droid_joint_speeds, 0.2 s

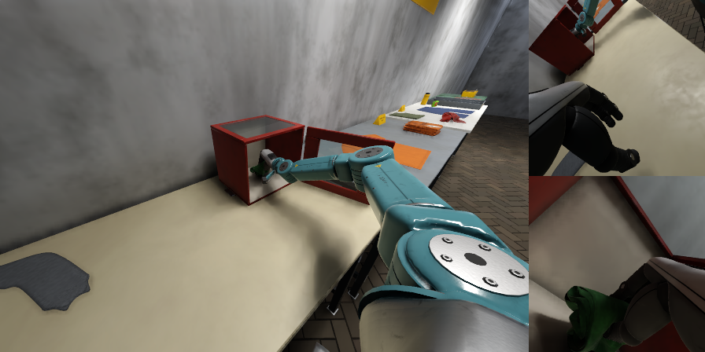R joints 95 70 -108 70 -28 -28 132, 684 -611 882, 65 -27 -71, 65 -28 70, 11, tips 6 22 124, 23 46 124, 5 51 128. L joints 74 51 -43 106 98 -88 -32, 488 205 934, 0 3 -100, -13 99 3, 48, tips 16 -15 124, 21 -78 125, 4 -78 125. Torso joints 195. Base. Head -48 32. Camera 178 -67 1270, 57 -63 -52, -74 -67 0

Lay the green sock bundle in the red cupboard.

[0.23, 0.10, -0.42, 0.24, 0.18, -0.06, -0.01, 1.00, 0.000, 0.000, 0.000, 0.000, 0.000, 0.000, 0.000, 0.000, 0.000, 0.01, 0.00, 0.00, 0.00, 0.00, -0.01, 0.01, 0.50, 0.000, 0.000, 0.000, 0.000, 0.000, 0.000, 0.000, 0.000, 0.000, -0.003, 0.000, 0.000, 0.00, 0.00, 0.00]
